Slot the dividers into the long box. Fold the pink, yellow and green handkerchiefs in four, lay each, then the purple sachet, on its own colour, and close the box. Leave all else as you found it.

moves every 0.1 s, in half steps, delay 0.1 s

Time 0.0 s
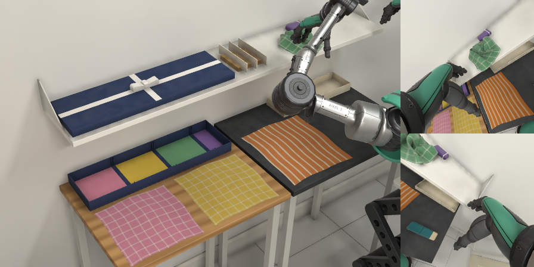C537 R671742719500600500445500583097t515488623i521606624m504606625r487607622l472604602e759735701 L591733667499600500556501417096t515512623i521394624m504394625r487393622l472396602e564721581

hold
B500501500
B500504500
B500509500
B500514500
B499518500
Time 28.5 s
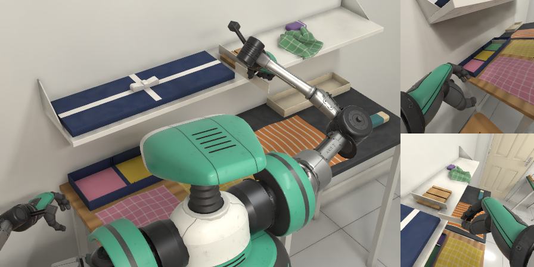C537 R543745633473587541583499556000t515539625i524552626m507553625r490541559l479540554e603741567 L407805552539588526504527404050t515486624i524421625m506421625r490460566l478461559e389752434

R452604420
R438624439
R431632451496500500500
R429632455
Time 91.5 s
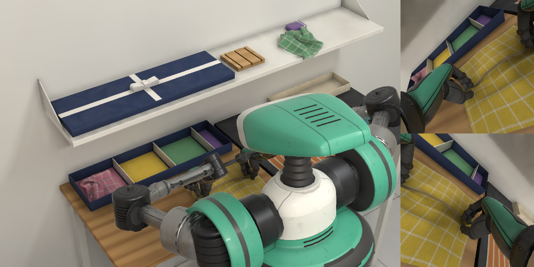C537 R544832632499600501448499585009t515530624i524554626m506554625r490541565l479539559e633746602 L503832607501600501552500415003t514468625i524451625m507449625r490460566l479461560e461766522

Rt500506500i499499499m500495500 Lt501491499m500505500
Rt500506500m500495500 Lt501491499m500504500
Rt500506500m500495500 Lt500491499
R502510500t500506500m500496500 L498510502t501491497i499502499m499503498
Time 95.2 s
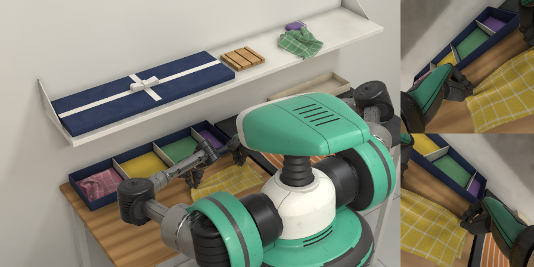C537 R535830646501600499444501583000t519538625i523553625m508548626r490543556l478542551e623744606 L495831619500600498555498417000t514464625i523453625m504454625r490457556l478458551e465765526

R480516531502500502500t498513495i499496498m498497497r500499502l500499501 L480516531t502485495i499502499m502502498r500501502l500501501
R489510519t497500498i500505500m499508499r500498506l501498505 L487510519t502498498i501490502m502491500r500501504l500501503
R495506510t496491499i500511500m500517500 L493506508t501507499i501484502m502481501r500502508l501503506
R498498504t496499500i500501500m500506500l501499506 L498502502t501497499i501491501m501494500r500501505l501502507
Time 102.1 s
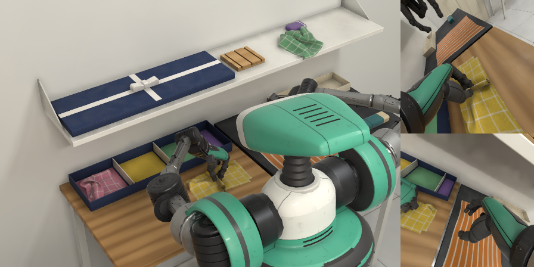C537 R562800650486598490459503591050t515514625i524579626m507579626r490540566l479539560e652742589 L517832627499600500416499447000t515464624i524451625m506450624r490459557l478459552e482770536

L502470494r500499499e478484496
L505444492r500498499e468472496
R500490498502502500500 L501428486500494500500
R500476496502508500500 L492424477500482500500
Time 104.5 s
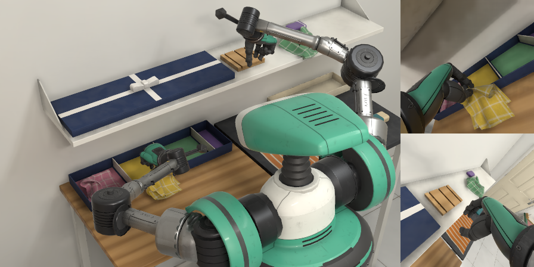C537 R544737656492599512559495580034t515524624i524572625m506572625r490540566l479539559e610711600 L464815623477592533553540425000t515463624i524451625m506449624r490457556l478459551e452761513

L457522567513500509500e532518534
L459526563512500507500
L462528557508500507500
Rt500499500 L466532552506500504500
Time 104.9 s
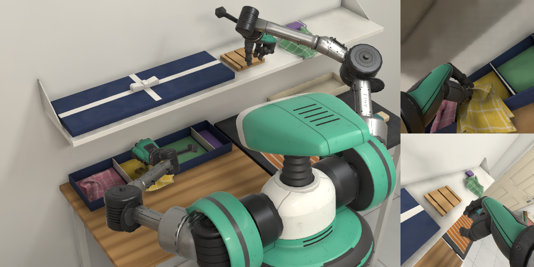C537 R544737656492599512560495580033t515523624i524571625m506571625r490540566l478539560e610711600 L454821637472587540550549428000t515463624i524451625m506449624r490457556l478459551e458765520

L471536546
L477542538
L482542529
L486536521
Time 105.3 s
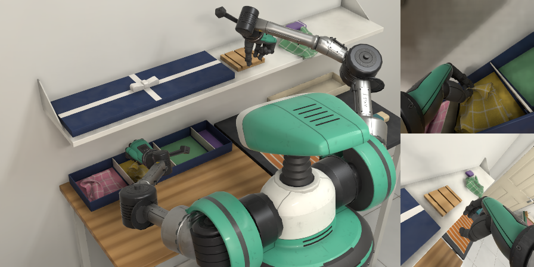C537 R544737656492599512560495580034t515522624i524571625m506571625r490540566l478539560e610711600 L449827644472587541549550429000t515463624i524451625m506449624r490457556l478459551e467770526

L491524515t502483494i497507497m499505497
L495514508t501492497i499499499m500499499r500500503l501501502
L498514502t501502499i501488501m500491500r500503505l501502505
Lt501507500i500486501m501488501r500503509l501503506
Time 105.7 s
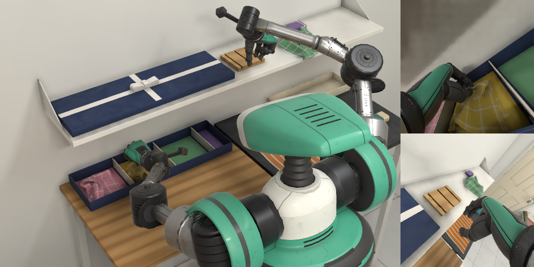C537 R545737655492599512560495580034t515522624i524571625m506571625r490540566l478539560e610711600 L448829646471587541549550429000t515461623i524446626m506446624r490458559l479460553e471771528

Lt501510501i499489499m500489501l500501506
Lt500512502i499495499m500495501
Lt500513503l500500502
Lt500514503r500500501l500500501
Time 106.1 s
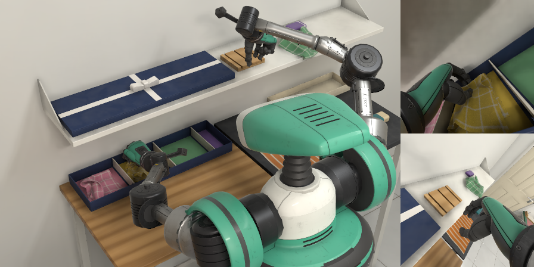C537 R545737655492599512560495580034t515522624i524571625m506571625r490540566l478539560e610711600 L448829646471586541549550429013t515464622i523436625m506436625r490460566l479461559e471771529

L502506498t500515503i500501500
L504500496t500515503
L505488492t500512503i500499500e484486495
L507472490t500501501i500501500m500502499r500500499l500500499
L509458483t500491498i500503499m500504498r500500497l501500497
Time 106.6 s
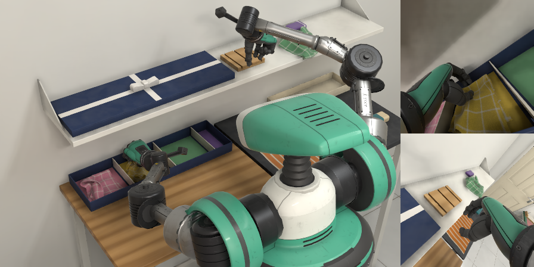C537 R544737656492599512560495580034t515522624i524571625m506571625r490540566l478539560e610711600 L448827645471587541549550429022t515473625i523436625m506437625r490460566l478461560e468769527

L514450471496502498500t500497499i500501500m500500501r500499500l501500500
R500498498 L520448451490506497500t500502500i500499500m500498501r500500501
L528454422482512495500t499507501i500496501m500496501e428454441
L536462394477516492500t500506501i500495501m500495500l500500501e421448424
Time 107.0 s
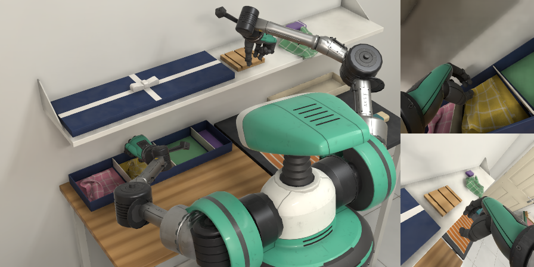C537 R544737656492599512560495580034t515522624i524571625m506571625r490540566l478539560e610711600 L452818638473588538548547426017t515469624i523437625m506437625r490460566l479461559e456762519

L539468375473520490500t500505500i500495500m500495500e426446412
L532470366473520488500t500504500i500496500m500495500e435452403
L512464365479516486500t500504500i500497500e442456389
L490466363485510485500i500498500e451464376
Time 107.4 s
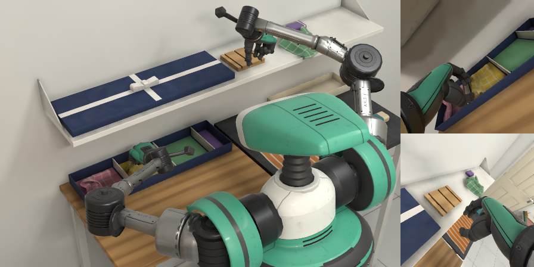C537 R544737656492599512560495580034t515522624i524571625m506571625r490540566l478539560e610711600 L459812612484595526541531414029t515475624i523432625m506431625r490460566l479461560e443753499

L470462363493506485500e460470357
L458462365499502486500e475474346
L456464368501500486500
L460466387501500486500
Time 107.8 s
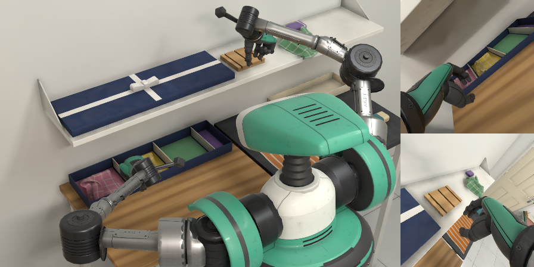C537 R544737656492599512560495580034t515522624i524571625m506571625r490540566l478539560e610711600 L454805585493597525541525412032t515477624i523430625m506430625r490460566l479461560e438748468

L472474418499502490500
L484486451498502494500
L493494479
hold
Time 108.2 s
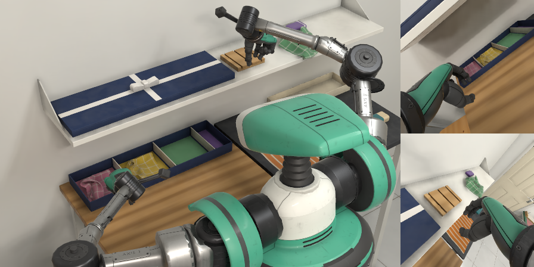C537 R544737655492599512560495580034t515522624i524571625m506571625r490540566l478539560e610711600 L450800569500597525542523412032t515477624i523430625m506430625r490460566l479461560e441747453

L500500500
hold
hold
hold
B500497500
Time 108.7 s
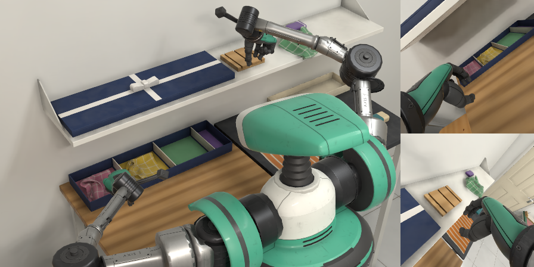C537 R544737655492599512560495580034t515522624i524571625m506571625r490540566l478539560e610711600 L450800569500597525541523412032t515477624i523430625m506430625r490460566l479461560e441747453

B501489500
B501478500
B502465500
B503454499
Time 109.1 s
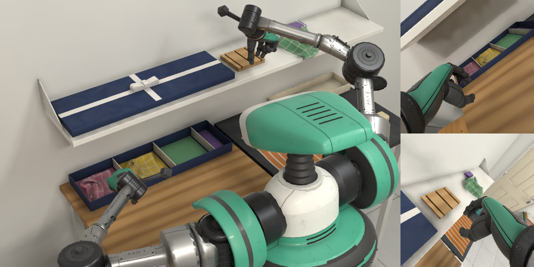C537 R550737660493599512560495580034t515522624i524571625m506571625r490540566l478539560e616711604 L455801574500597525541523412032t515477624i523430625m506430625r490460566l479461560e447747458

B504445499
B504440499
B504437500
B504438500
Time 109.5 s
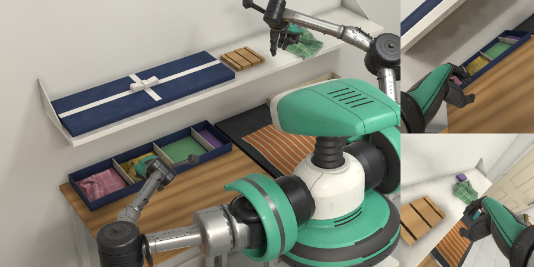C537 R572737677492599512560495580034t515522624i524571625m506571625r490540566l478539560e635711619 L478800591500597525541523412032t515477624i523430625m506430625r490460566l479461560e466747473

B504441500
B504446499
B503454499
B502465500
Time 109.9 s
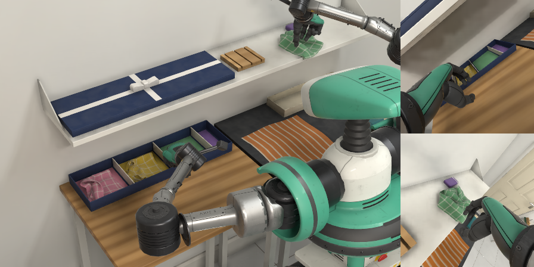C537 R590738690492599511560496580034t515522624i524571625m506571625r490540566l478539560e653711632 L495800604499597524541522412032t515477624i523430625m506430625r490460566l479461560e483747487

B501478500
hold
hold
hold
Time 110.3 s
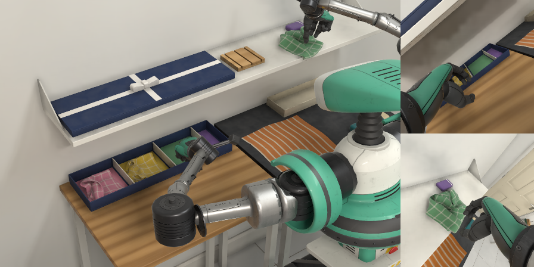C537 R592737692492599512560495580034t515522624i524571625m506571625r490540566l478539560e657711636 L497800606500597525541523412032t515477624i523430625m506430625r490460566l479461560e487747490

hold
hold
hold
hold
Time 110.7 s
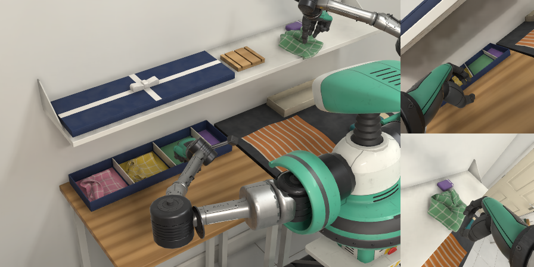C537 R592737692492599512560495580034t515522624i524571625m506571625r490540566l478539560e657711636 L497800606500597525541523412032t515477624i523430625m506430625r490460566l479461560e487747490

hold
hold
hold
Rt500499500i500501500m500501500
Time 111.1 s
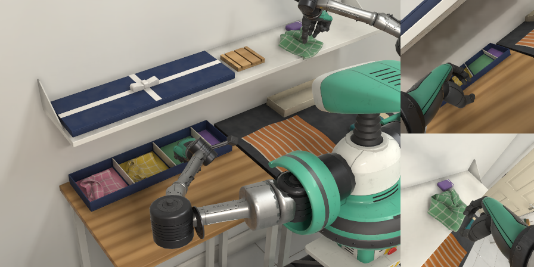C537 R592737692492599512560495580034t515522624i524571625m506571625r490540566l478539560e657711635 L497800606500597525541523412032t515477624i523430625m506430625r490460566l479461560e487747490

R500514506496506500500
R493538514492516497500
R488556521488522495500
R488558523488524493500
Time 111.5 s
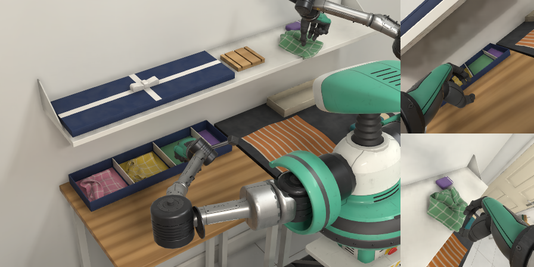C537 R591745694496600506568498573036t515522624i524572625m507572625r490540566l478539560e652713637 L497800606500597525541523412032t515477624i523430625m506430625r490460566l479461560e487747490

R493552518490518495500
R497546508494512498500
R500536502
R502524500
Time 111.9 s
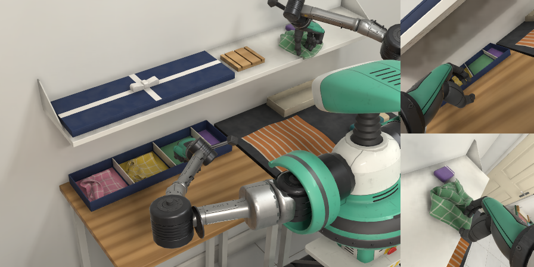C537 R590753696498600503574500568036t515522624i524572625m506572625r490540566l478539560e647717638 L497800606500597525541523412032t515477624i523430625m506430625r490460566l479461560e487747490

R500520500
R500516502
R500514504m500500501
R500512504t499502500i500499500m500499500r500500499l500500499
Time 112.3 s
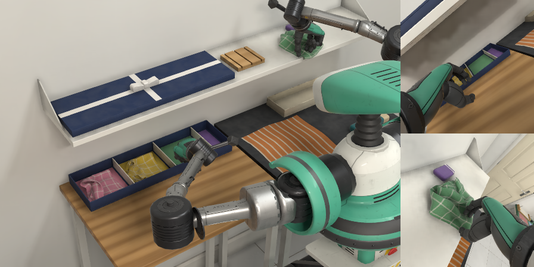C537 R590753696497600503574500568035t516522624i524572625m506572625r490540566l478539560e647717638 L497800606500597525541523412032t515477624i523430625m506430625r490460566l479461560e487747490

R500510502t500508499i500496500m500497500r500500497l501500497
Rt501515497i499493499m500494499
Rt501516496i499493498m500493498r500500497l501501497
R502508502t501513497i499493498m500493498r500500497l501500497
